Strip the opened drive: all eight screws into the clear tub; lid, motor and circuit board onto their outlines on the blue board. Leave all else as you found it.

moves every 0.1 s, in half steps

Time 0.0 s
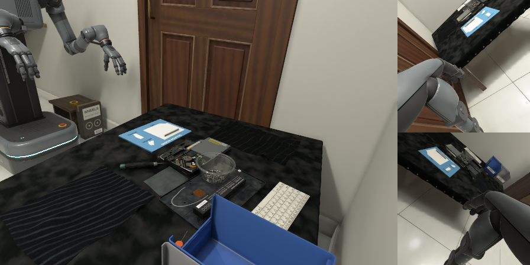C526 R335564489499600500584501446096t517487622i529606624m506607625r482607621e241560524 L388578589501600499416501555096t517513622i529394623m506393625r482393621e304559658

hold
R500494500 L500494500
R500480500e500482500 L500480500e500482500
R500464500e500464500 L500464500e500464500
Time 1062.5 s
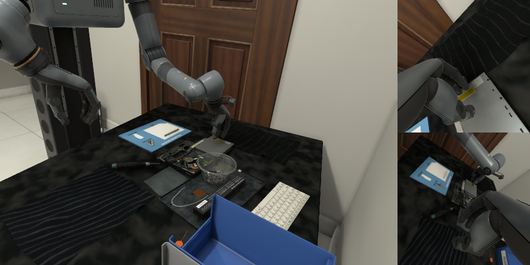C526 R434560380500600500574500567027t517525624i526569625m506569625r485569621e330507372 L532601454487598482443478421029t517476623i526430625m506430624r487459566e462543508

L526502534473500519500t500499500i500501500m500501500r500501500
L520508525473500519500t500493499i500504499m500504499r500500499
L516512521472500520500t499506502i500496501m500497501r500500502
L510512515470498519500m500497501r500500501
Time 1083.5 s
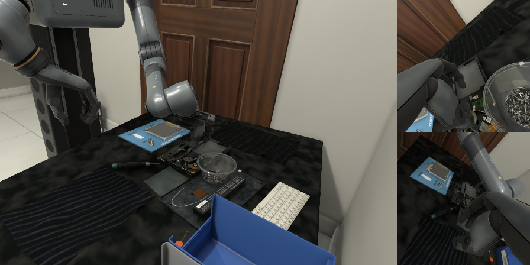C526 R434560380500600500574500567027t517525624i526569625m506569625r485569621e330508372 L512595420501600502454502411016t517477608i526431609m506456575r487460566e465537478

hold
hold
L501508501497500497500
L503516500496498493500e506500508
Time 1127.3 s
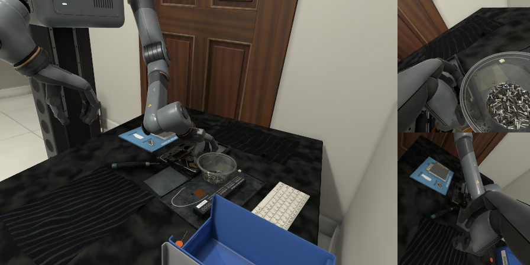C526 R434560380500600500574500567027t517525624i526569625m506569625r485569621e330507372 L518611418518598489441502419011t517473608i526435609m506456575r487460567e468538484

hold
hold
hold
Lt501500500
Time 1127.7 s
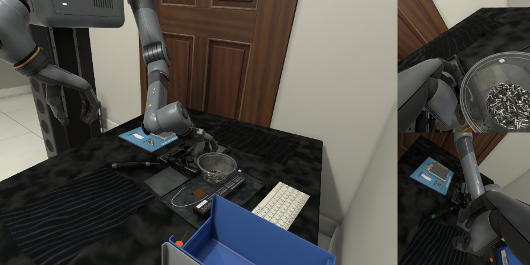C526 R434560380500600500574500567027t517525624i526569625m506569625r485569621e330507372 L518611418518598489441502419011t517473608i526435609m506456575r487460567e468538484

hold
hold
hold
hold
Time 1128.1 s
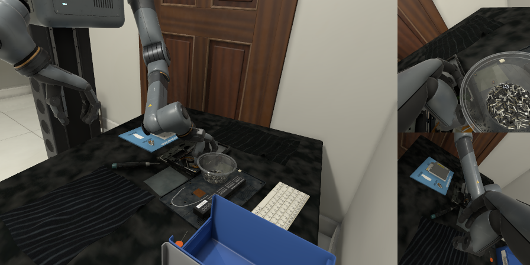C526 R434560380500600500574500567027t517525624i526569625m506569625r485569621e330507372 L518611418518598490441502419011t518473608i526435609m506456575r487460567e468538484

Lt499500499
Lt499499499i500501500
L500502500497500500500t499495500i499505500
L500502500494500503500
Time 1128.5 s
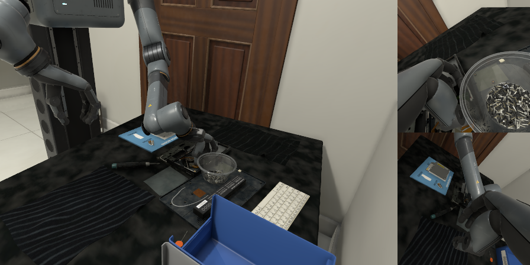C526 R434560380500600500574500567027t517525624i526569625m506569625r485569621e330507372 L518611418518598489441502419010t517472607i526435609m506456575r487460567e468538484

Lt500501500i500505500
Lt500502500i500501500
Lt501500499i500502499m500500499r500500499
Lt501497499i500503498m500500497r500500497
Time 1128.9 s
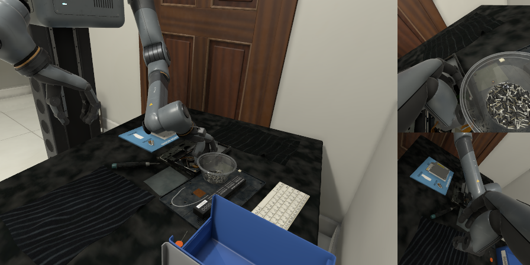C526 R434560380500600500574500567027t517525624i526569625m506569625r485569621e330507372 L518611418517598487441500419006t517471607i525440609m506456575r487460566e468538485

Lt500498499i500502499
Lm500500497r500500497
Lm500500497r500500497
Lm500500497r500499498
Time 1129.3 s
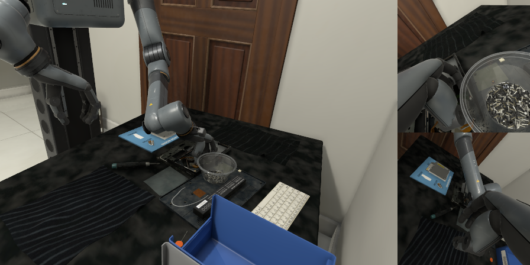C526 R434560380500600500574500567027t517525624i526569625m506569625r485569621e330507372 L518611418517598487441500419006t517471607i525440609m506456571r487460563e468538485

hold
hold
hold
hold
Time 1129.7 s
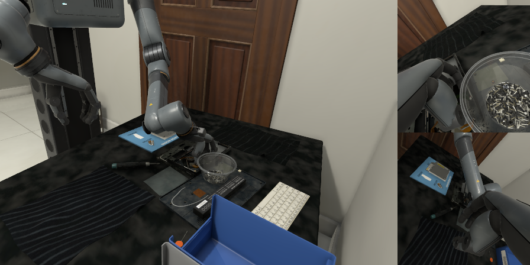C526 R434560380500600500574500567027t517525624i526569625m506569625r485569621e330507372 L518611418517598487441500419006t517471607i525440609m506456569r487459562e468538485

hold
hold
hold
hold
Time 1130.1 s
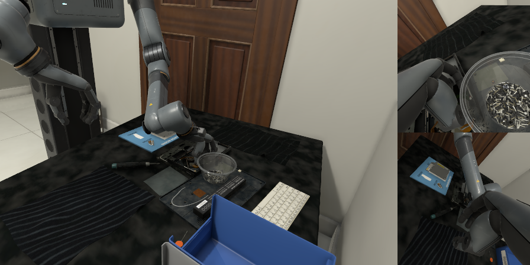C526 R434560380500600500574500567027t517525624i526569625m506569625r485569621e330507372 L518611418517598487441500419006t517471607i525440609m506456569r487459562e468538485

hold
hold
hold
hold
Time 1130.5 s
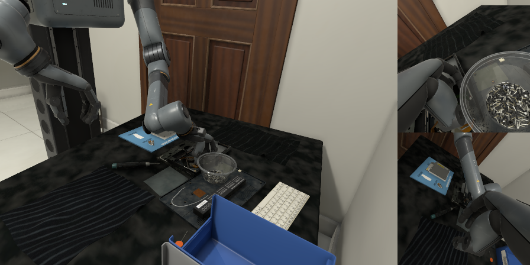C526 R434560380500600500574500567027t517525624i526569625m506569625r485569621e330507372 L518611418517598487441500419006t517471607i525440609m506456569r487459562e468538485

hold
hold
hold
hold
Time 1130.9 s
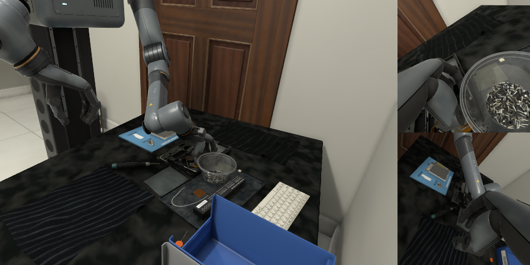C526 R434560380500600500574500567027t517525624i526569625m506569625r485569621e330507372 L518611418517598487441500419006t517471607i525440609m506456569r487459562e468538485

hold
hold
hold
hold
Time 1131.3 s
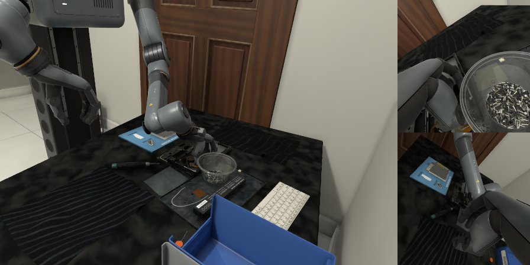C526 R434560380500600500574500567027t517525624i526569625m506569625r485569621e330507372 L518611418517598487441500419006t517471607i525440609m506456569r487459562e468538485

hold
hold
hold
L500498500
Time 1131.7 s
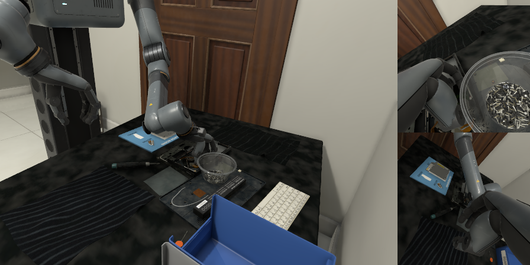C526 R434560380500600500574500567027t517525624i526569625m506569625r485569621e330507372 L518611418517598487441500419006t517471607i525440609m506456569r487459562e468538485

L499496501
L499496501
L500494500
L501494501
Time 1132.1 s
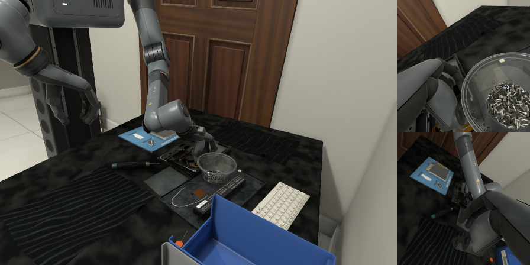C526 R434560380500600500574500567027t517525624i526569625m506569625r485569621e330507372 L517610418517598487441500419006t517471607i525440609m506456569r487459562e468539485

L500494503
L499496501
hold
hold
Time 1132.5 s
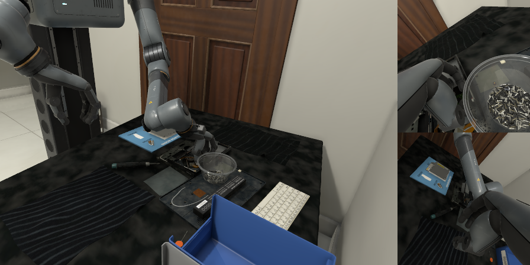C526 R434560380500600500574500567027t517525624i526569625m506569625r485569621e330507372 L517609418517598487441500419006t517471607i525440609m506456569r487459562e468539486

L499496501
L497494503
L493490504
L489486506
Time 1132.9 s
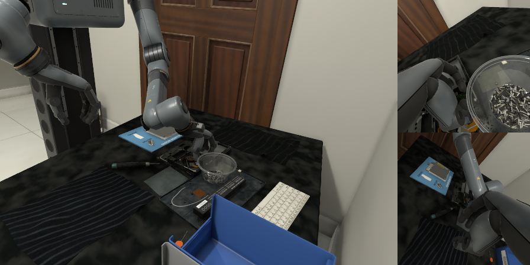C526 R434560380500600500574500567027t517525624i526569625m506569625r485569621e330507372 L516607419517598487441500419006t517471607i525440609m506456569r487459562e467539487

L480486511
L472488517
L462490524
L456492530
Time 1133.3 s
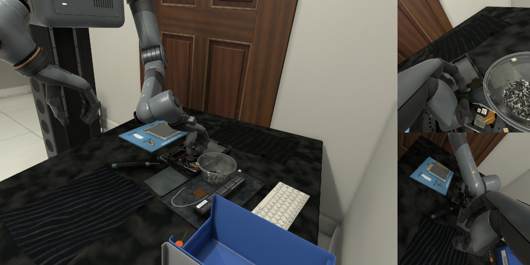C526 R434560380500600500574500567027t517525624i526569625m506569625r485569621e330507372 L509605423517598487442499419006t517471607i525440609m506456569r487459562e464541493

L451494533500498500500e479512538
L448498533500496500500e478510537
L447502534501496501500
L444502534501496501500
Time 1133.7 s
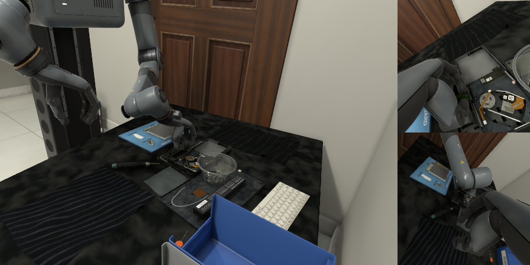C526 R434560380500600500574500567027t517525624i526569625m506569625r485569621e330508372 L500604430517598487443499418006t517471607i525440609m506456569r487459562e459544502

L444502534501494499500
L442502536501494499500
L442502536500494500500e469504534
L444502537500494500500e472502534
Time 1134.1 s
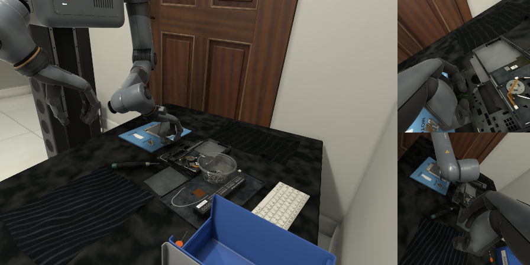C526 R434560380500600500574500567027t517525624i526569625m506569625r485569621e330508372 L486605439518598488448499415006t517471607i525440609m506456569r487459562e451545509

L445504536501494501500e469500531
L444502537501494501500e466500531
L444502537500496500500e466498531
L442502536500496500500
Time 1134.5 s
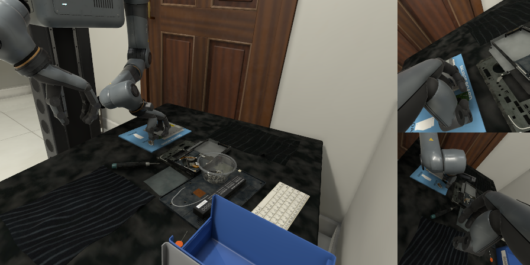C526 R434560380500600500574500567027t517525624i526569625m506569625r485569621e330508372 L473605447518598489451499413006t517471607i525440609m506456569r487459562e444545517

L444504534500494500500e448494527
L449506532e434492522
L455506529e438490518
L462508524500498500500e459490516
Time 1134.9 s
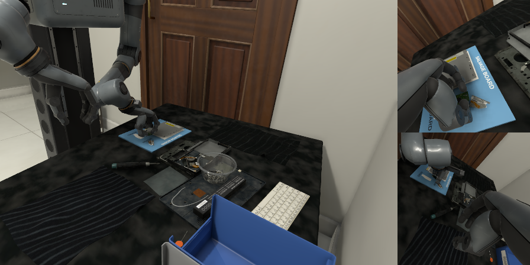C526 R434560380500600500574500567027t517525624i526569625m506569625r485569621e330508372 L464606453518598489453499412006t517471607i525440609m506456569r487459562e431543522

L468512522
L472514520
L475514517e475494512
L476512516e466492506
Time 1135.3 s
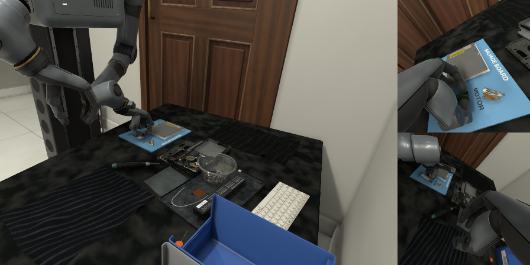C526 R434560380500600500574500567027t517525624i526569625m506569625r485569621e330508372 L457609458518598489454499411006t517471607i525440609m506456569r487459562e426542525

L483508511e473492504
L490504507
L494502503
hold
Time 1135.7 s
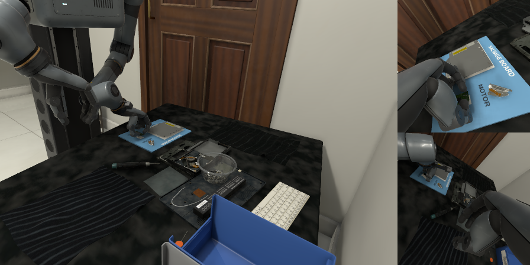C526 R434560380500600500574500567027t517525624i526569625m506569625r485569621e330508372 L455610459518598489454499411006t517471607i525440609m506456569r487459562e422540526

hold
hold
L500506500
L499510501
L499510499
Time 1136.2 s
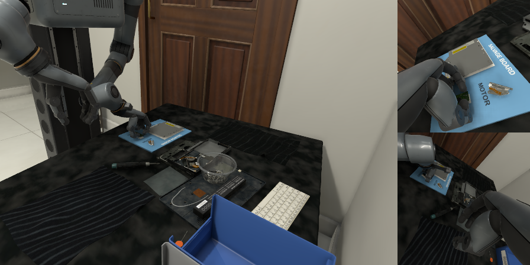C526 R434560380500600500574500567027t517525624i526569625m506569625r485569621e330508372 L454611459518598489454499411006t517471607i525440609m506456569r487459562e422541526

L499508499
L500506500
hold
hold
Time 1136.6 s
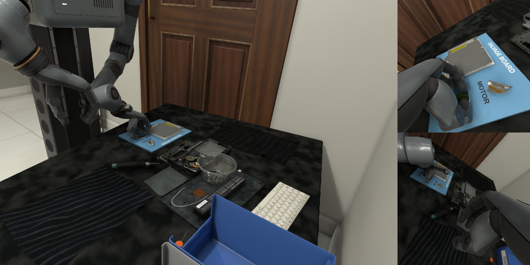C526 R434560380500600500574500567027t517525624i526569625m506569625r485569621e330508372 L454612459518598489454499411006t517471607i525440609m506456569r487459562e423541526

L500500500
hold
hold
L500502500
hold
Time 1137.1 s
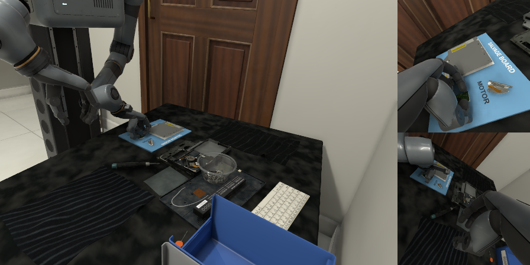C526 R434560380500600500574500567027t517525624i526569625m506569625r485569621e330508372 L454613459518598489454499411006t517470607i525440609m506456569r487459562e423541525

L500502500
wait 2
Lt501499500
Li500501500
Lt500501500i500499500
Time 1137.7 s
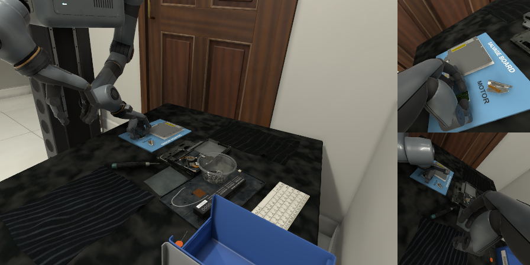C526 R434560380500600500574500567027t517525624i526569625m506569625r485569621e330508372 L454613459518598489454499411006t517470607i525440609m506456569r487459562e423541525

Lt500502500i500498500
Li500497500
Lt500503500i501495500m500500501r500500501
Lt500501500m500500503r500501503
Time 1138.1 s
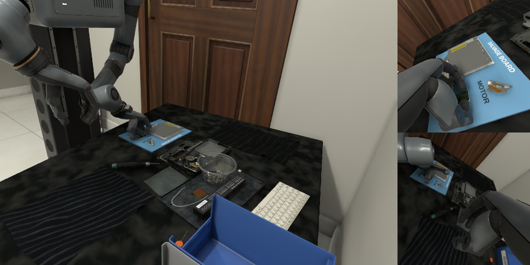C526 R434560380500600500574500567027t517525624i526569625m506569625r485569621e330508372 L454613459518598489454499411010t517473607i525437609m506456569r487459562e423541525

Lm500500504r500501504
Lm500500504
Lm500500503r500500502
hold
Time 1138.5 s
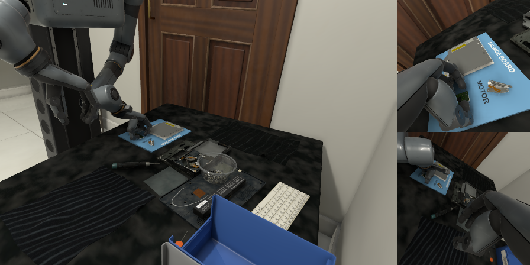C526 R434560380500600500574500567027t517525624i526569625m506569625r485569621e330508372 L454613459518598489454499411011t517473607i526434609m506456574r487460566e423541525

Lt500500501r500500501
hold
L500498500
L500496500
L501490499501500501500
L504484499504502504500
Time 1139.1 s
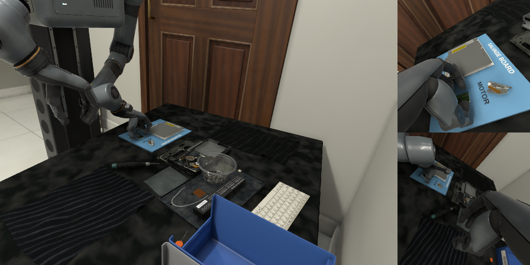C526 R434560380500600500574500567027t517525624i526569625m506569625r485569621e330508372 L455612459518598490454499411011t517473608i526434609m506456574r487460567e422541525

L508472494506504508500
L513462490509506514500
L517456489510508518500
L518456487511508520500
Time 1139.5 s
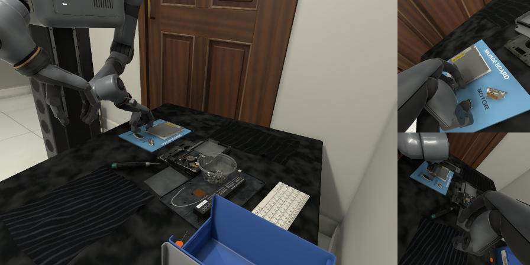C526 R434560380500600500574500567027t517525624i526569625m506569625r485569621e330508372 L457603457506600496449500414011t517473608i526434609m506456574r487460567e423541524

L515466490510506515500
L508480494507504510500
L504490499
hold
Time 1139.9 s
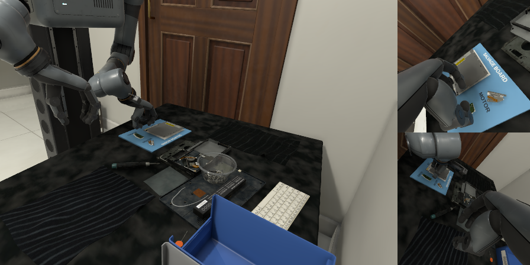C526 R434560380500600500574500567027t517525624i526569625m506569625r485569621e330508372 L459599456500600500447500415011t517473608i526434609m506456574r487460567e425542521

hold
hold
L510502487
L521502473499502501500
L538500450497502503500
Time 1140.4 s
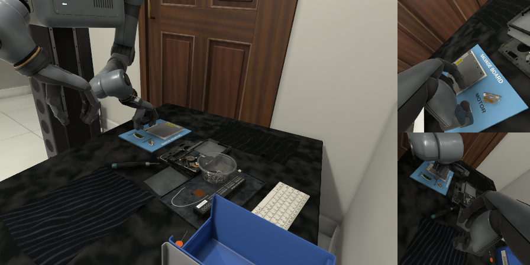C526 R434560380500600500574500567027t517525624i526569625m506569625r485569621e330508372 L460599455500600500447500415011t517473608i526434609m506456574r487460567e426543518

L550500432496502501500
L559500423496502501500
L562500420496502501500e559508429
L563498419496504501500e576504431
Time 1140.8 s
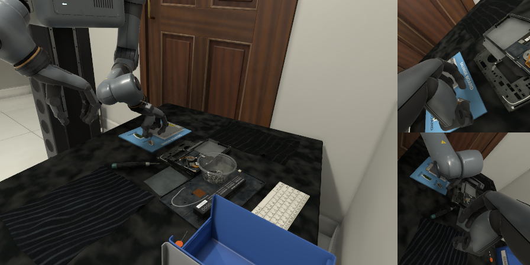C526 R434560380500600500574500567027t517525624i526569625m506569625r485569621e330508372 L471599440498600498446497416011t517473608i526434609m506456574r487460567e435545503

L566498419494504503500e586496433
L562500420e584488434
L559502423496502501500e586480436
L552508433e570476443
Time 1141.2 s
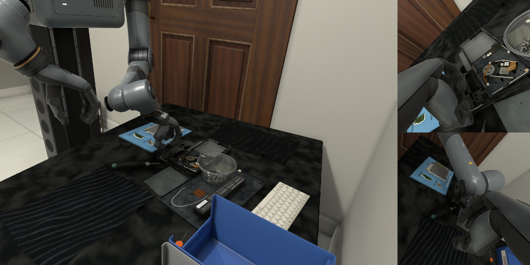C526 R434560380500600500574500567027t517525624i526569625m506569625r485569621e330508372 L486600420497600495443494418011t517473608i526434609m506456574r487460567e454543488

L548514443e556472446
L538518453496500501500e543472450
L532520459e535472456
L522518469e525478466
